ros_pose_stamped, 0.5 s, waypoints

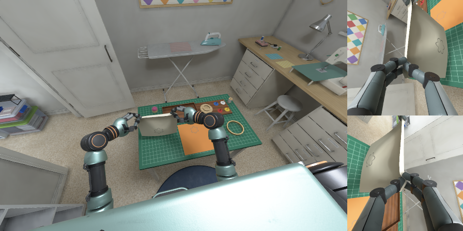R 520 -101 1077, 67 59 -45, 56 0 83, 0, tips 0 -8 147, 12 2 147, -12 2 148. L 521 97 1078, 67 -59 -45, -56 0 -83, 0, tips 0 4 145, 12 -4 146, -12 -6 146. Base. Head -12 53. Camera 126 -16 1587, 59 -12 -80, -21 -98 0
right_pose: {position: {x: 0.5199, y: -0.1013, z: 1.0771}, orientation: {x: 0.491, y: 0.696, z: 0.508, w: 0.124}}
right_gripper: {position: 0.0000}
right_thumb: {thumb_x: 0.0000, thumb_y: -0.0075, thumb_z: 0.1468}
right_index: {index_x: 0.0115, index_y: 0.0019, index_z: 0.1473}
right_middle: {middle_x: -0.0115, middle_y: 0.0021, middle_z: 0.1475}
left_pose: {position: {x: 0.5207, y: 0.0966, z: 1.0779}, orientation: {x: -0.489, y: 0.698, z: -0.509, w: 0.124}}
left_gripper: {position: 0.0000}
left_thumb: {thumb_x: 0.0000, thumb_y: 0.0042, thumb_z: 0.1454}
left_index: {index_x: 0.0115, index_y: -0.0042, index_z: 0.1462}
left_middle: {middle_x: -0.0115, middle_y: -0.0057, middle_z: 0.1462}
base: {forward: 0.0000, left: 0.0000, turn_left: 0.000}
head: {pan: -0.208, tilt: 0.924}

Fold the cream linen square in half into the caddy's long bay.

right_pose: {position: {x: 0.5202, y: -0.1011, z: 1.0786}, orientation: {x: 0.491, y: 0.696, z: 0.509, w: 0.125}}
right_thumb: {thumb_x: 0.0000, thumb_y: 0.0031, thumb_z: 0.1417}
right_index: {index_x: 0.0115, index_y: -0.0061, index_z: 0.1436}
right_middle: {middle_x: -0.0115, middle_y: -0.0064, middle_z: 0.1437}
left_pose: {position: {x: 0.5208, y: 0.0968, z: 1.0799}, orientation: {x: -0.490, y: 0.697, z: -0.509, w: 0.124}}
left_thumb: {thumb_x: 0.0000, thumb_y: -0.0034, thumb_z: 0.1417}
left_index: {index_x: 0.0115, index_y: 0.0004, index_z: 0.1442}
left_middle: {middle_x: -0.0115, middle_y: -0.0002, middle_z: 0.1442}
base: {forward: 0.0000, left: -0.0001, turn_left: 0.000}
head: {pan: -0.205, tilt: 0.925}
